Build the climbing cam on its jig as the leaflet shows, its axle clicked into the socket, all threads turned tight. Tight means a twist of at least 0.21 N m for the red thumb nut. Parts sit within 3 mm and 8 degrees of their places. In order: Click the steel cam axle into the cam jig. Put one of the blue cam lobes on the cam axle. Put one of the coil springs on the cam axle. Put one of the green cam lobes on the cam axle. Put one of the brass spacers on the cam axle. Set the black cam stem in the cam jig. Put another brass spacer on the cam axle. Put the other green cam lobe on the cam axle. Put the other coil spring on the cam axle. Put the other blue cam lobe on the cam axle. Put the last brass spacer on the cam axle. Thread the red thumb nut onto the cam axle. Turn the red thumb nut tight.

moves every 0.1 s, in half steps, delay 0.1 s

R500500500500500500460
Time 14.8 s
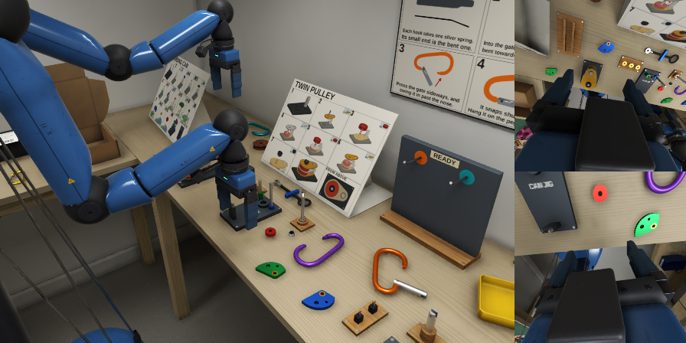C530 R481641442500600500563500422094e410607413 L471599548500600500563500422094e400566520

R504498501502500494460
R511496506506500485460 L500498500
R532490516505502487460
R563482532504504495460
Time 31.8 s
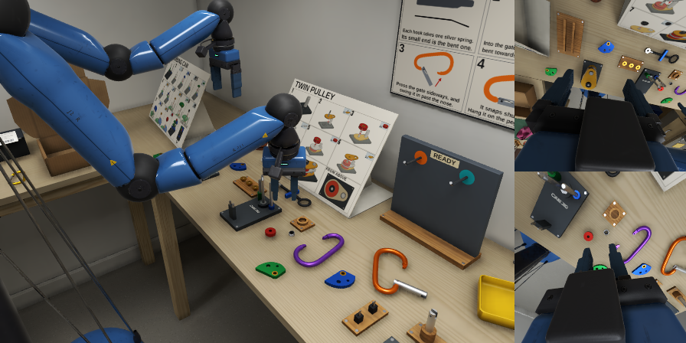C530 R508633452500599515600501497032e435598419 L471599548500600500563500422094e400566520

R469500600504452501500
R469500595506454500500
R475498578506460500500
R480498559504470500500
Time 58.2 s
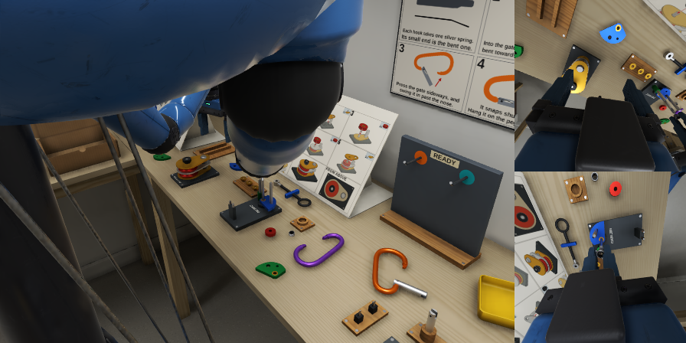C530 R496633482509598485417500444014e496582411 L461630534500600500580500440094e436594462

hold
R498504499
R500510497
R500516497
R500522500
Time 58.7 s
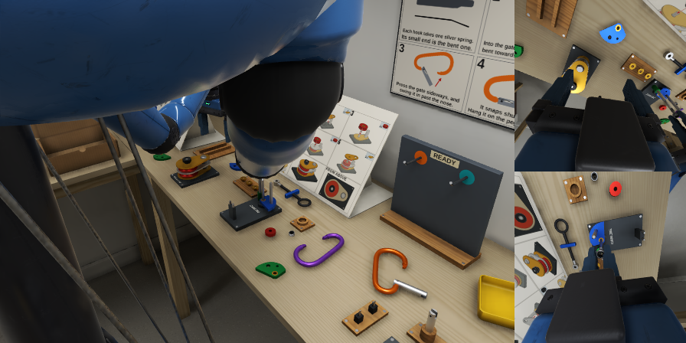C530 R496635482509598485417500444014e496583411 L461630534500600500580500440094e436594462

R500530500
R500538500
R500548500
R500556500
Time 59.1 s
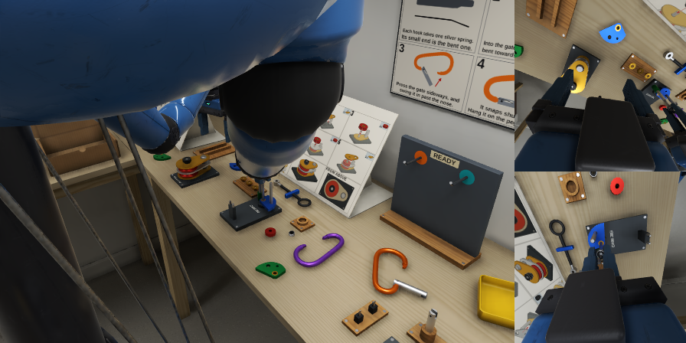C530 R496642481509598485417499444014e496583411 L461630534500600500580500440094e436594462

R500554500
R500548500
R500534500
R500520500
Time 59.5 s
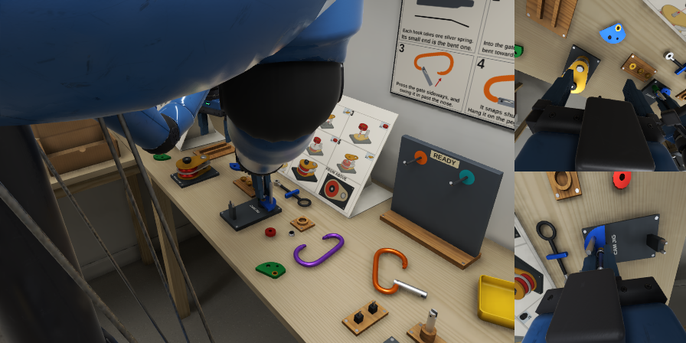C530 R496654481509598485417499444014e496582412 L461630534500600500580500440094e436594462

R500508500
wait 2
R500502500500500500510
R500502500500500500508
hold
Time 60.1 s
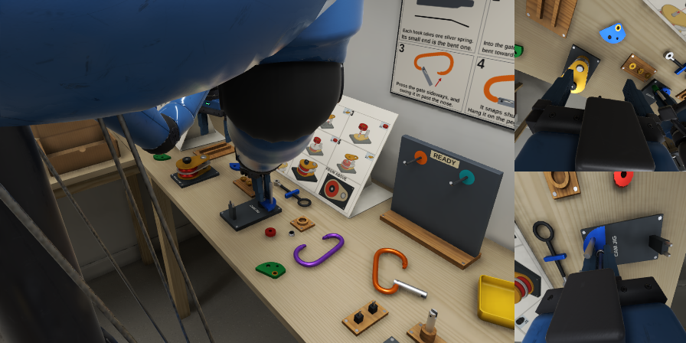C530 R496655481509598485417500444014e496581412 L461630534500600500580500440094e436594462

hold
hold
hold
R498492499
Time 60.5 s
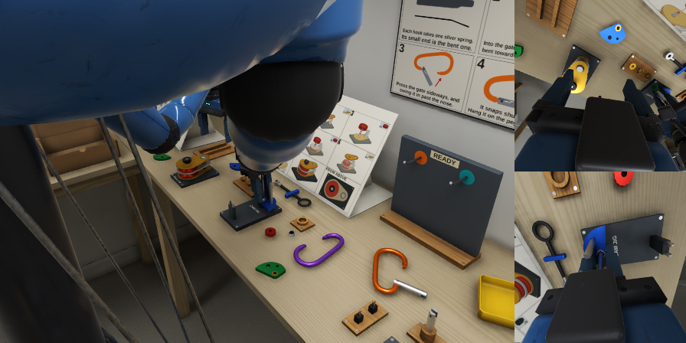C530 R496656482509598485417500444022e496581412 L461631534500600500580500440094e436594462

R500478500
R500458500
R500440500
R500424500
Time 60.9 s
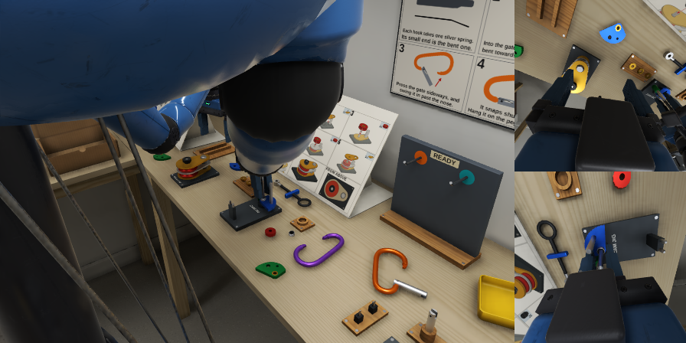C530 R496651482509598485417500444022e496582411 L461630534500600500580500440094e436594462

R500414497
R507426493507500500500
R522452486520500499500
R534470480530500499500
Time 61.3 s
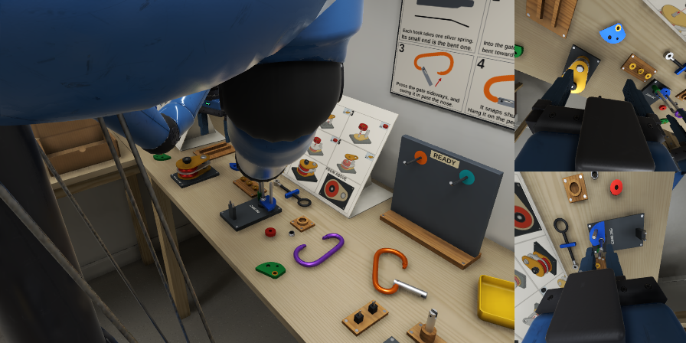C530 R497634481509599488417501444022e497585409 L461630534500600500580500440094e436594462

R549480469530498499500
R571490455527498497500
R588498447522500496500
R592502445518500495500
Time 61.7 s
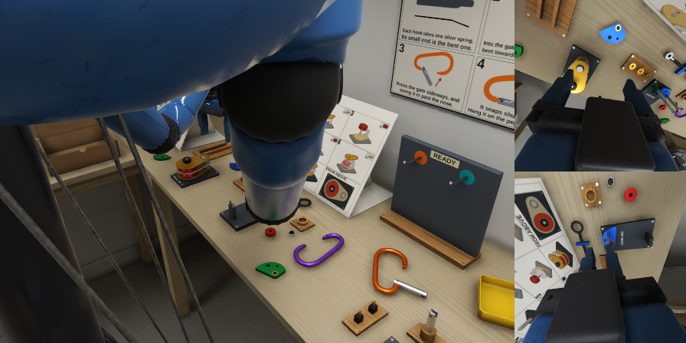C530 R508629475510599510418514445022e502600394 L461630534500600500580500440094e436594462

R592502445512500494500
R592500445508500496500
R592500445507500497500
R592500442504500498500
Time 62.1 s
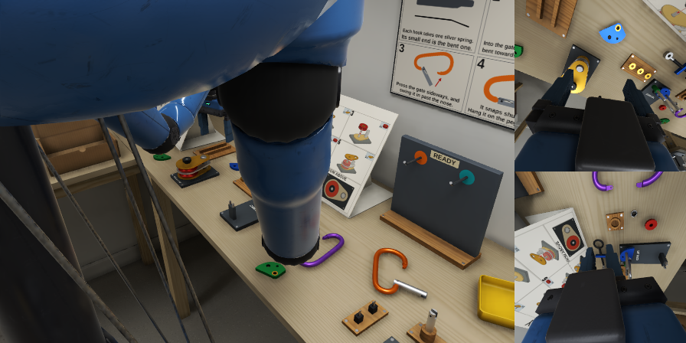C530 R528629462513597521418522447022e508608380 L461630534500600500580500440094e436594462

R588500445
R585498450499500502500
R572500457499500504500
R551500470498500503500
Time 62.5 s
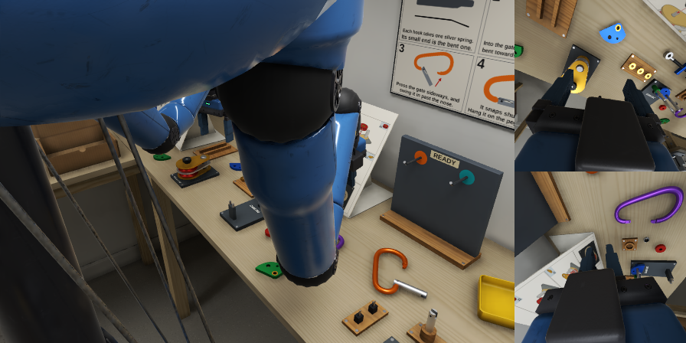C530 R548629450513597523418523447022e515611372 L461630534500600500580500440094e436594462

R527500482
R509498494
R501498498500500500500
hold
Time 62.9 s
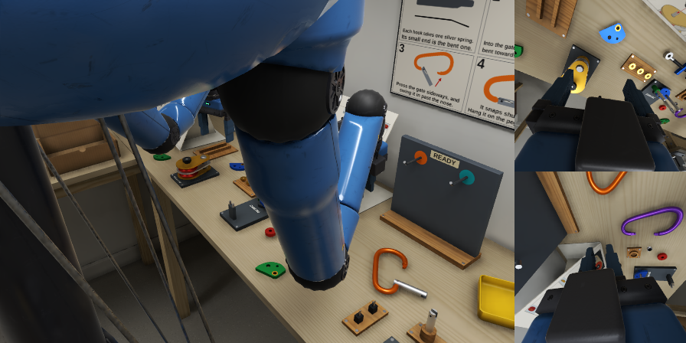C530 R555629446511597522418521447022e517611370 L461630534500600500580500440094e436594462

hold
R500496500 L500494500
R500484500e500482503 L500482500e500484500
R500466500e502466501 L500466500e500466500
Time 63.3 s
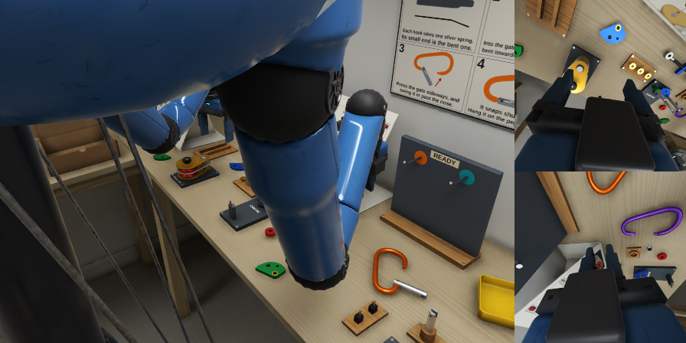C530 R555629446511597522418521447022e518611371 L461630534500600500580500440094e436594462

R498454499e500456503 L500454500e500458500
R498450499e502458504 L498450499e500458500
R498456499e500458503 L498454499e500460500
R498460499e500460500 L500460500e500460500
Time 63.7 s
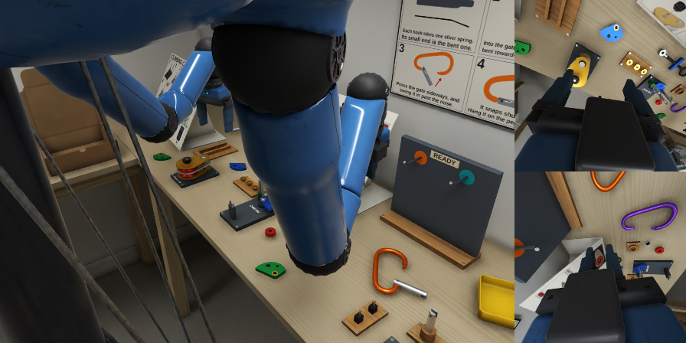C530 R555619446511597522418521447022e518603371 L461621534500600500580500440094e436585462

R500464500e500460500 L500464500e498462499
R500472500e498462496 L500472500e500464497
Re498478496 Le500480497
hold
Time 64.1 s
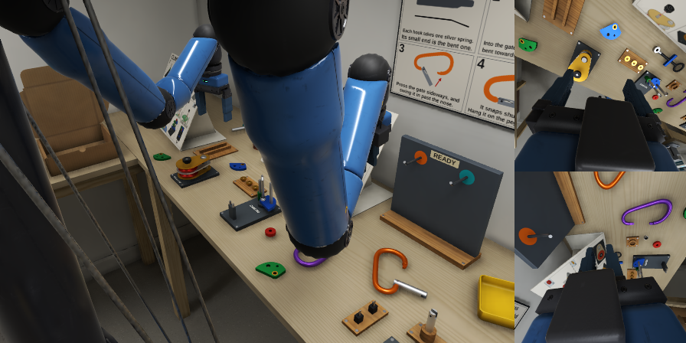C530 R555611446511597522418521447022e518594371 L461613534500600500580500440094e436577462

hold
R502496501500500500500
hold
hold
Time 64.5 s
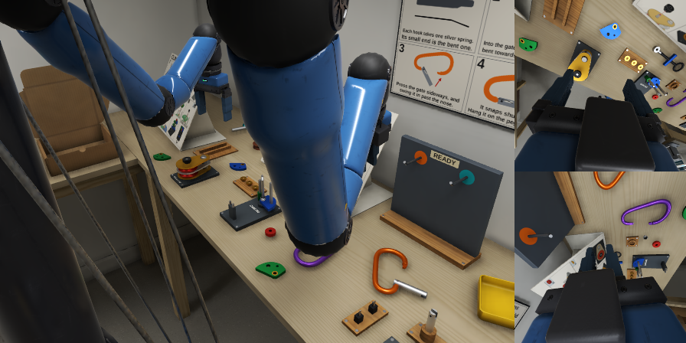C530 R555611446511597522418521447022e517594371 L461613534500600500580500440094e436576462

B500505497
B501515492
B502525487
B502534483
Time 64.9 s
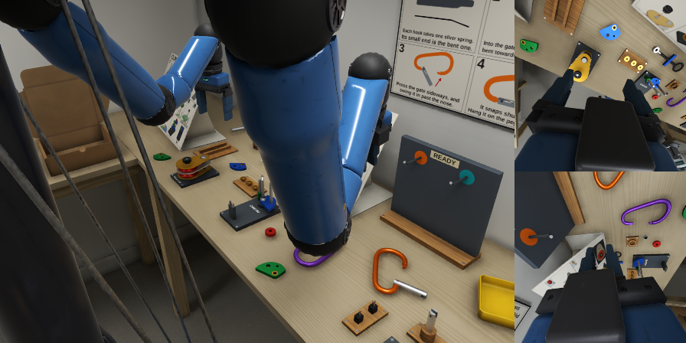C530 R555611446511597522417521448022e516594372 L462612535499600500580501439094e435576464

B502541478
B503548475
B504552473
R500500500 B505555471
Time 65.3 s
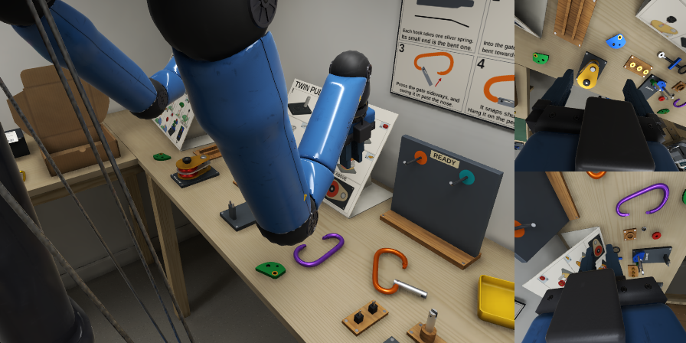C530 R546611451512597521414521453022e503594379 L459613546500600500576500434094e428576476

B505556469
B504555470
B504553472
B504549474
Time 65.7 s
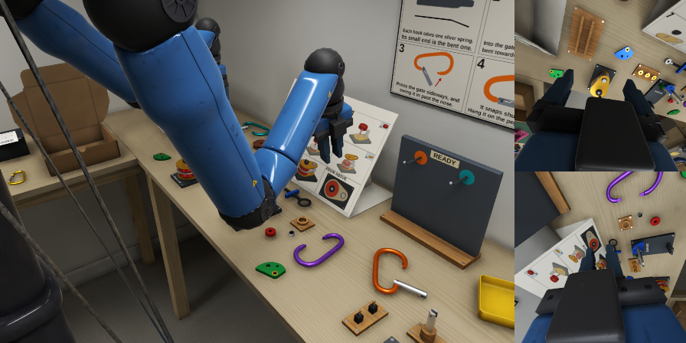C530 R537611457514597520411521460022e487594390 L459613559500600500570500429094e421576493

B503543477
B502535481
B501527485
B501518490
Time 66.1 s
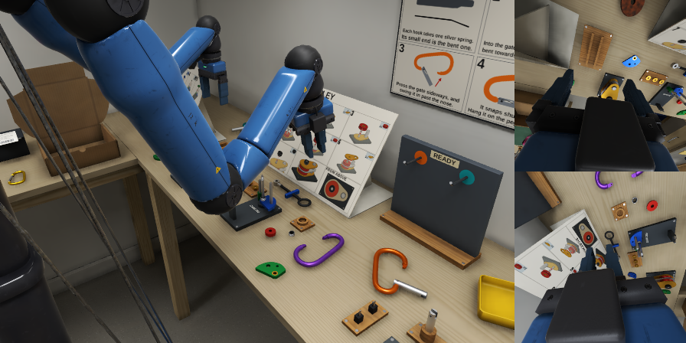C530 R529611464516597518408521467022e475594400 L458613571500600500564500423094e417576507

B500508496
hold
hold
hold
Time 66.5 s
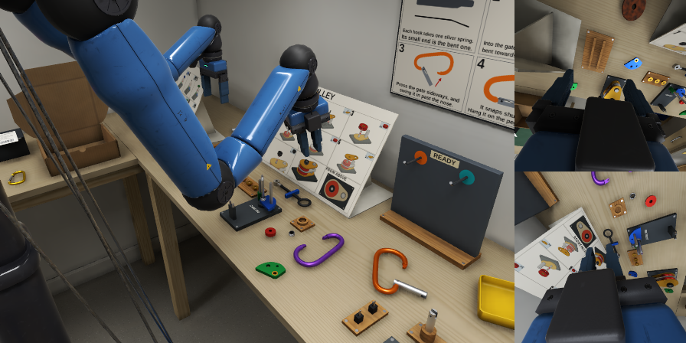C530 R527611466516597518407521470022e472594402 L458613575500600500563500422094e416576511

hold
hold
R489508489497494501531
R481518470496488500500
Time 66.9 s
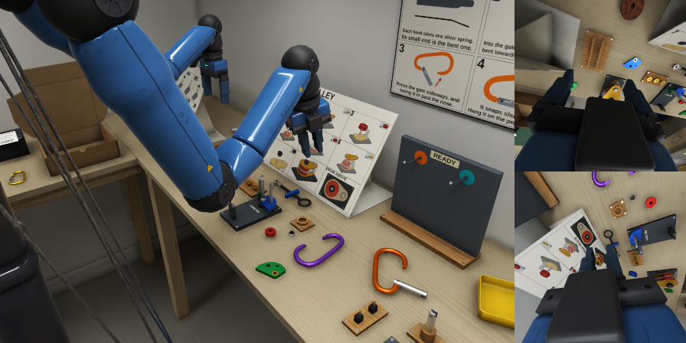C530 R527611465516597518407521470022e472594402 L459613574500600500562500422094e416576511

R473528447495482496500
R464538431496476494500
R457544422495472496500
R453546420493470497500
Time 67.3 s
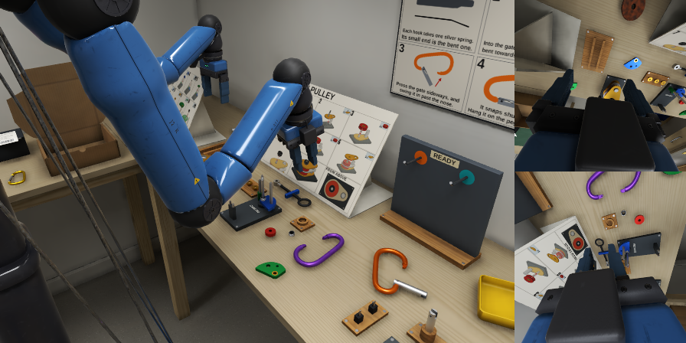C530 R522616457516597517411521459030e464598393 L459613575500600500563500422094e416576511

R453548420489468500500
R453550420485468505500
R453550420479470511500
R457552422477470515500
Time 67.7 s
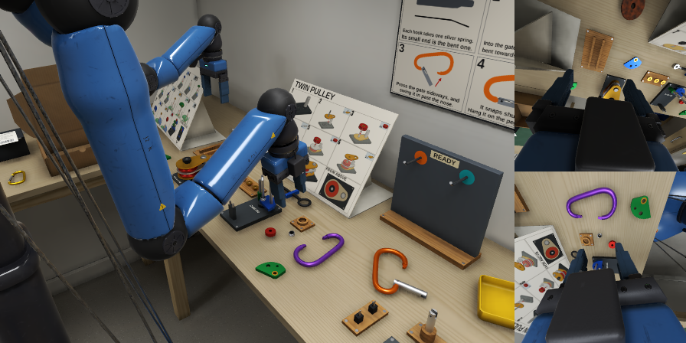C530 R511628437511598513426517435053e451601378 L459613574500600500563500422094e416576511

R461562432482474513500
R468574443488478508500
R478570462494486504500
R488560481497492501500
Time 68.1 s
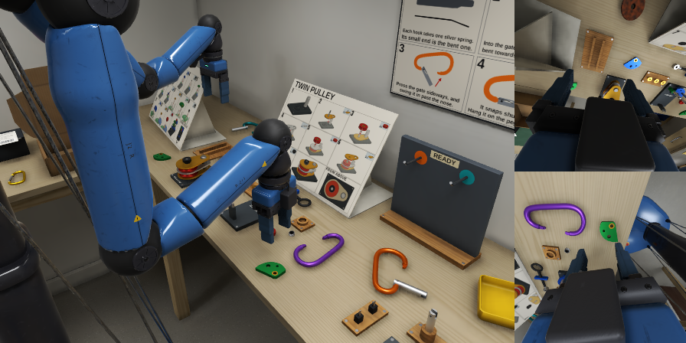C530 R502642422501600501440502420053e443601370 L459613574500600500563500422094e416576511

R495542492
R499526497
R500514500
R500506500
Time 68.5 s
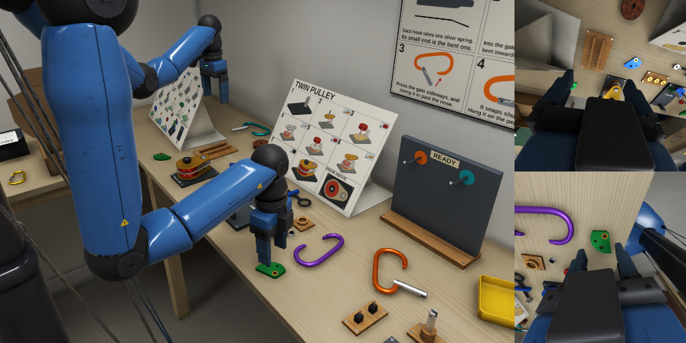C530 R500652420500600500443500418053e440600368 L459613574500600500563500422094e416576511

R500502500
hold
hold
hold
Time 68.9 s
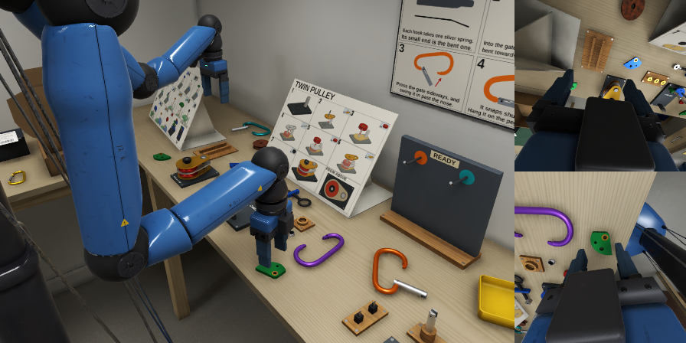C530 R501653420500600500442500418053e440600367 L459613574500600500563500422094e416576511

hold
R500514500
R501528498
R500534496499500502500
R501534498
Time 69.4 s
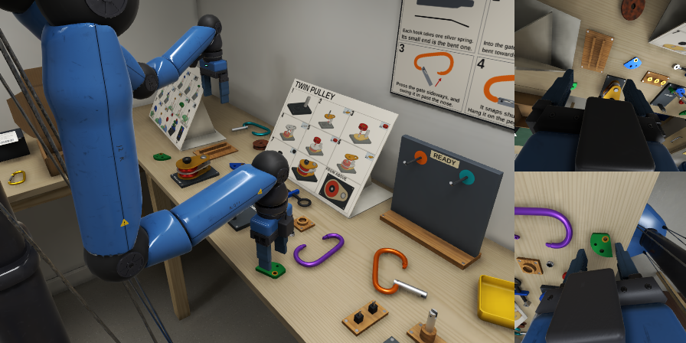C530 R501656420500600500442500418053e440600367 L459613574500600500563500422094e416576511

R500528500
R500518500
R500508500
R500504500
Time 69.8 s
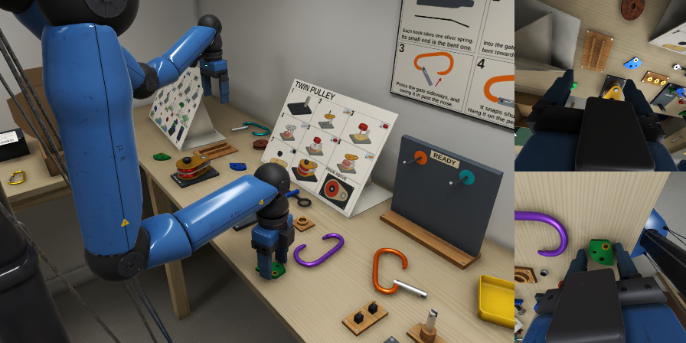C530 R501663419499600500442500418053e440601368 L459613574500600500563500422094e416576511

hold
hold
R500500500500500500479
hold
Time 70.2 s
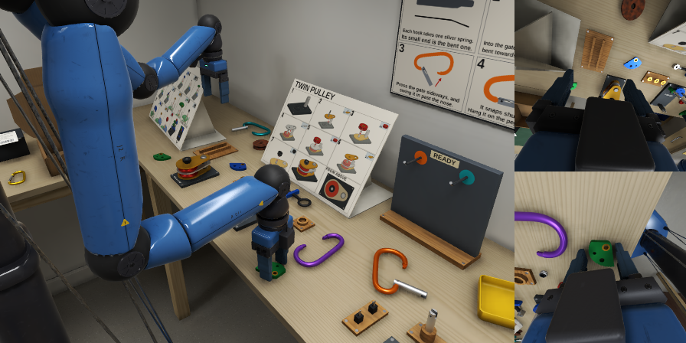C530 R501663419500600500442500418053e440601368 L459613574500600500563500422094e416576511

hold
hold
R501496498
R500484500
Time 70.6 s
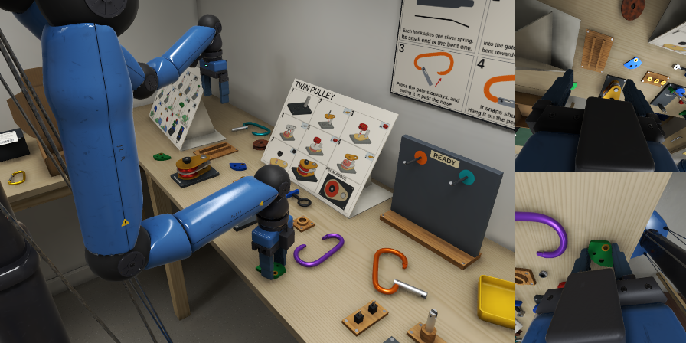C530 R501663419499600500442499418041e440601368 L459613574500600500563500422094e416576511

R498466499
R498442499
R500422500
R500408506503500497500
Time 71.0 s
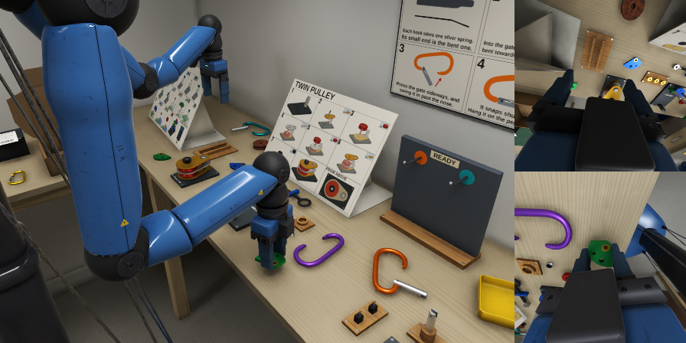C530 R501653419500600500442500418041e440600368 L459613574500600500563500422094e416576511

R497406518507502494500
R495422547510506491500
R495446577512510490500
R494472596510510495500
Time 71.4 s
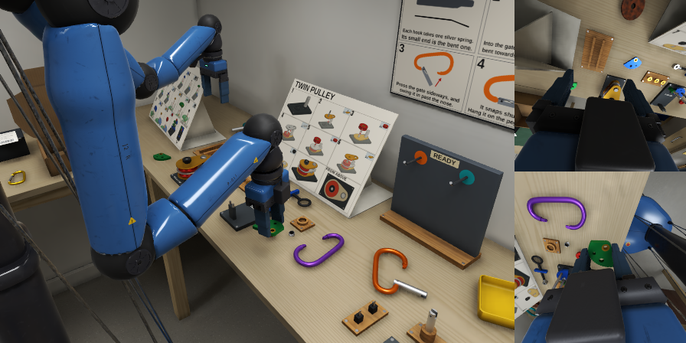C530 R500635427506600506440508420041e442601369 L459613574500600500563500422094e416576511

R493492604506510502500
R494500607500512504500
R494500607497512507500
R493500604495512509500
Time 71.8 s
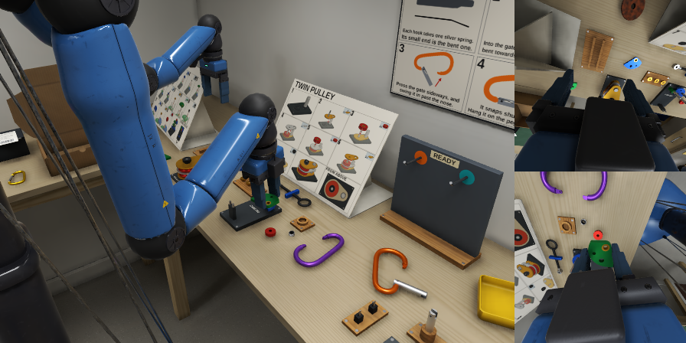C530 R499633449506600507433509426041e452601380 L459613574500600500563500422094e416576511

R491500603493512508500
R492498602491512507500
R493498598493510506500
R494500583497508503500
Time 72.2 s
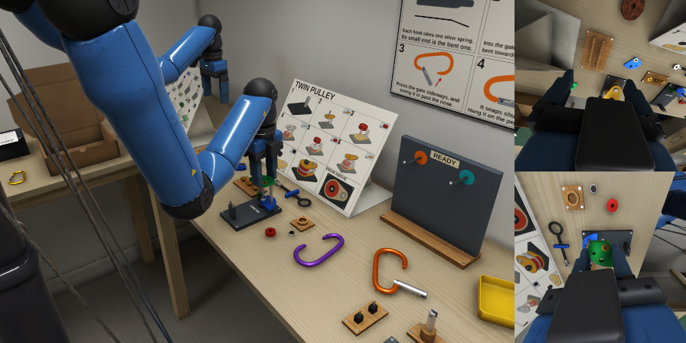C530 R497633472500600500427500432041e461597400 L459613574500600500563500422094e416576511

R495500564500508500500
R497498542
R497498525502502501500
R500498513502502501500
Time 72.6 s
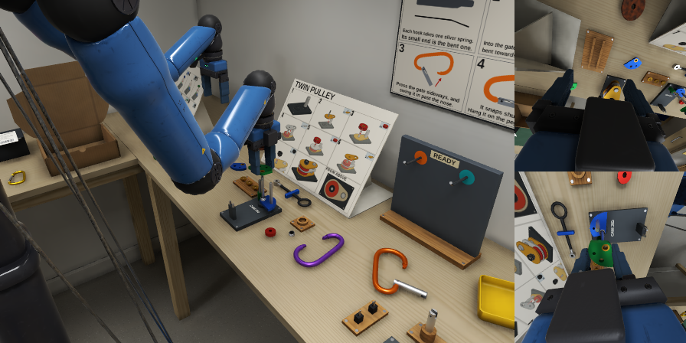C530 R496633485500600499424499435041e465591413 L459613575500600500563500422094e416576511

R500500506
hold
hold
hold
hold
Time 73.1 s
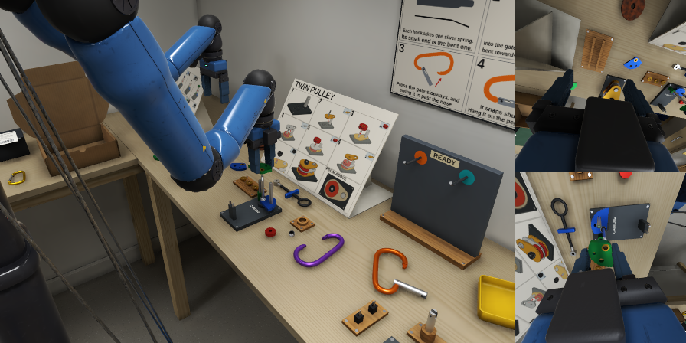C530 R496633486500600500423500436041e465590414 L459613574500600500563500422094e416576511

hold
hold
hold
R501498498
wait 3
R498504499
R498512499
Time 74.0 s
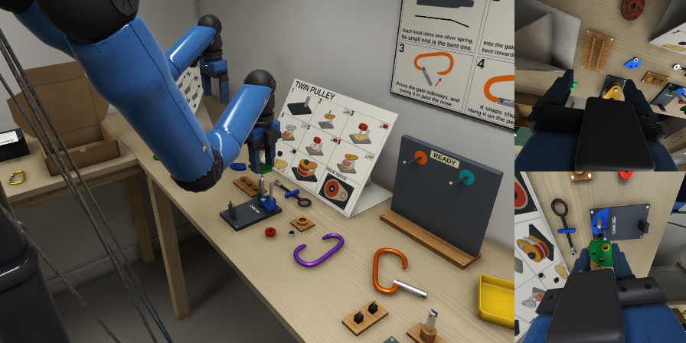C530 R496633486500600500423500436041e465591414 L459613574500600500563500422094e416576511

R498518499
R499524497
R500538500
R500552500
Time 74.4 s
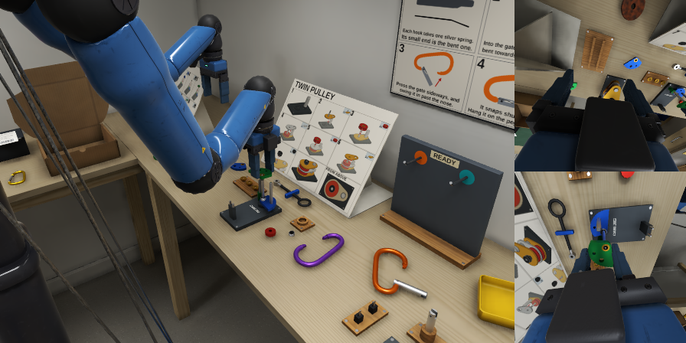C530 R496638486500600500423500436041e465591413 L459613574500600500563500422094e416576511

R498558499
R499558497
R499544497
R498528499
